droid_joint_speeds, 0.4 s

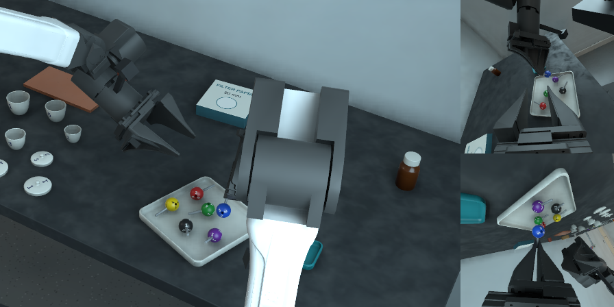R joints 12 16 123 -6 65 6, 469 -135 81, 56 55 -62, -41 83 37, 3. L joints 21 50 70 34 33 96, 490 -44 139, -8 -86 -50, -89 28 -34, 38. Camera -386 -380 852, 76 22 -61, 34 -94 8

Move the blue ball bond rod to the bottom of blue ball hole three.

[-0.12, -0.02, 0.32, -0.57, -0.01, 1.95, 1.00, 0.05, -0.01, 0.07, -0.13, 0.02, 0.08, 0.50]
